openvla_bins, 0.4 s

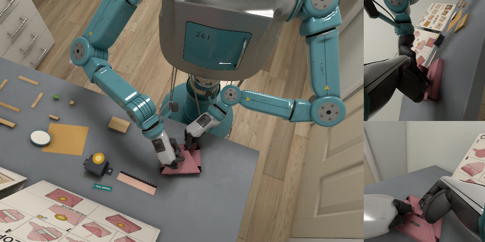R -2 121 870, 49 33 81, 8 90 -42, 0, tips 21 44 80, 17 48 125, 6 44 74. L 27 87 918, -23 75 61, 72 -29 63, 0, tips 21 -44 80, 17 -47 124, 6 -43 75. Base. Camera 1733, 5 -40 -92

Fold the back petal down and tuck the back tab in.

127 122 142 78 131 124 0 128 128 128 128 128 128 128 128 128 128 128 128 128 128 128 0 128 128 128 129 130 127 128 128 128 128 128 128
